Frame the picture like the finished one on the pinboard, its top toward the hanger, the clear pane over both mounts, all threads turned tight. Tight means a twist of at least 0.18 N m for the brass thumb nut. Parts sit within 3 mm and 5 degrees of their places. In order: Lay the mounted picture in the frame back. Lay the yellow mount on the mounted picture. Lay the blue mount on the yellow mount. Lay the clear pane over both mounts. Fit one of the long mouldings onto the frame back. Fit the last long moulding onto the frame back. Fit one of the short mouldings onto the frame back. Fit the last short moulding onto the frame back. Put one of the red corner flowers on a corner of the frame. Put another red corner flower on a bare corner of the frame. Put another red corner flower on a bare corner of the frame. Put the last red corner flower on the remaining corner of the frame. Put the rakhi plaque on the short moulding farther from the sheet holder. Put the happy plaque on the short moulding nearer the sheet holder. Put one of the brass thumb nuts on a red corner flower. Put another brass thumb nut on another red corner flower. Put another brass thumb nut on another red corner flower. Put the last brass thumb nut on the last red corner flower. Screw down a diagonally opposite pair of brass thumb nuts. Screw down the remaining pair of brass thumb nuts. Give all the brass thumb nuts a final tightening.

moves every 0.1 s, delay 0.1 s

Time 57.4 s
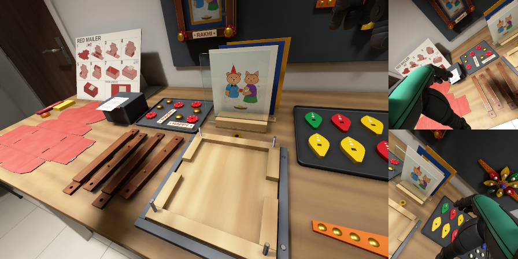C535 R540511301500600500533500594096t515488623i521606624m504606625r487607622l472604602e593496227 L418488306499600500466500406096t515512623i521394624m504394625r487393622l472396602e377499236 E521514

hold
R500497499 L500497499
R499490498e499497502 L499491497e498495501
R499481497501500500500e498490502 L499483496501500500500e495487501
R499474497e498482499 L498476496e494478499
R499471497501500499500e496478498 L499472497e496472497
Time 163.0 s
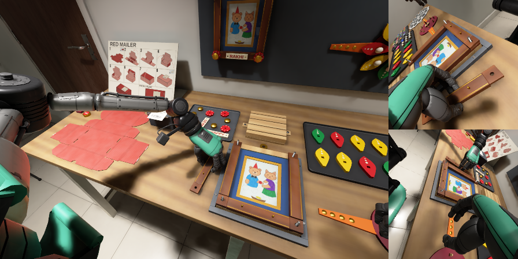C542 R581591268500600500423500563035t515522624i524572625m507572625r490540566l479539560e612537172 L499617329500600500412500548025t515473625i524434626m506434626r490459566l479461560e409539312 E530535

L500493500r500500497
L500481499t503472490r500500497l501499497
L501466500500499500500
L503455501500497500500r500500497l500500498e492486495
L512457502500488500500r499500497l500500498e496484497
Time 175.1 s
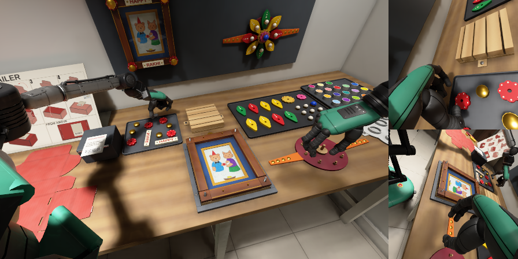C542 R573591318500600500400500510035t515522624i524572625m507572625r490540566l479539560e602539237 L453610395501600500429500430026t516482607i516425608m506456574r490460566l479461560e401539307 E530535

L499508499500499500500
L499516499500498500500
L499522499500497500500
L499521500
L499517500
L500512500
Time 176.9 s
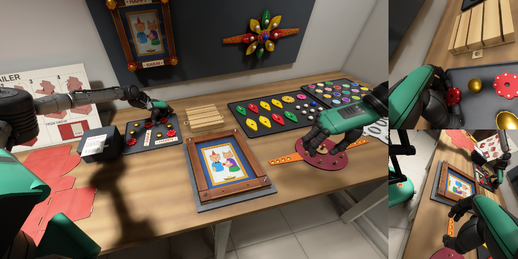C542 R573591318500600500400500510035t515522624i524572625m507572625r490540566l479539560e602539237 L452621395501600500431500428022t517480607i517430608m506456574r490460566l479461560e403542308 E530535

L500485500t500495499i500504499m500500497r500500497
L501470499500501500500m500500497r500500497l501499498e493488495
L505457494500505500500m500500497l500500498e490486493
Re501496499 L510453486500512500500m500500497r500500497l500500498e491487491
L521467473500526501500m500500497r500500497l500500498
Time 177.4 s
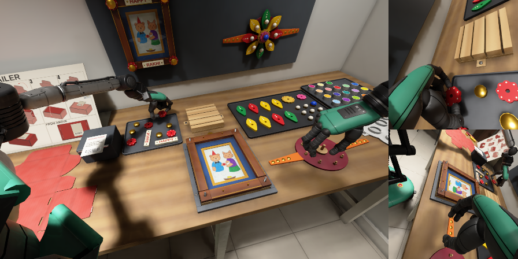C542 R573591318500600500400500510035t515522624i524572625m507572625r490540566l479539560e602539237 L453609394501600500428501431020t516478607i517430607m506456569r490460561l479460555e400539306 E530535

L531485461499539500500
L537498453499546500500m500500497r500499498l500499498
R500500500 L539500451499548500500
L539500451499548500500
L538500451499548500500m500499499r499499499l500499499e518501514
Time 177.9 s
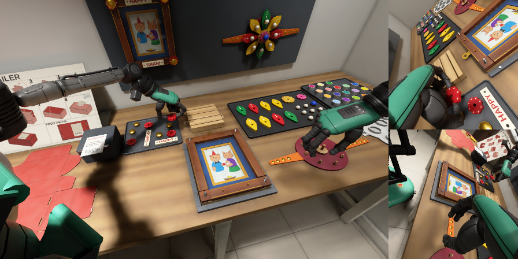C542 R573591318500600500400500510035t515522624i524572625m507572625r490540566l479539560e602538237 L471602371499600501400499500020t516478607i517430607m506456565r490459558l479460553e401538307 E530535

L537501454499545500500e521499515
L533503459499541500500e523500515
L523510472499528499500e518503511
L512517485499514499500
L503515495499504500500
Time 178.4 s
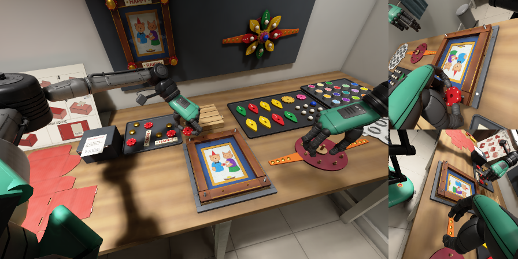C542 R573591318500600500400500510035t515522624i524572625m507572625r490540566l479539560e602538237 L483605355500600500415500553021t516478607i517430607m506455564r490458557l478459552e409538312 E530535

hold
hold
L500500499
hold
L500502499
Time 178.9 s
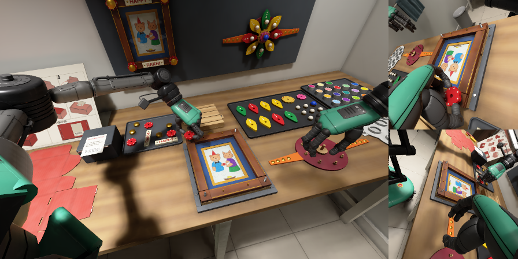C542 R573591318500600500400500510035t515522624i524572625m507572625r490540566l479539560e602538237 L484608355500600500416500555021t516478607i517430607m506455564r490458557l478459552e410540313 E530535

L500504500500498500500
L500506499500497501500
L499506499
L500505500
L500504500
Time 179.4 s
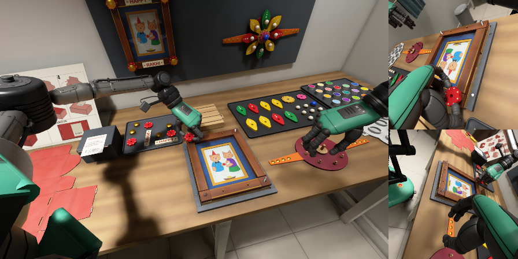C542 R573591318500600500400500510035t515522624i524572625m507572625r490540566l479539560e602538237 L484610354499600500415499552021t516478607i517430607m506455564r490458557l478459552e410540313 E530535

L500503500
hold
hold
hold
L500502500
L500505500
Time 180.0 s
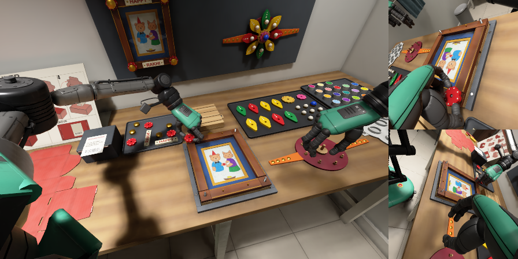C542 R573591318500600500400500510035t515522624i524572625m507572625r490540566l479539560e602538237 L484611354499600500415499552021t516478607i517430607m506455564r490458557l478459552e410541313 E530535

L500506500499500500500
L500506500
hold
hold
hold
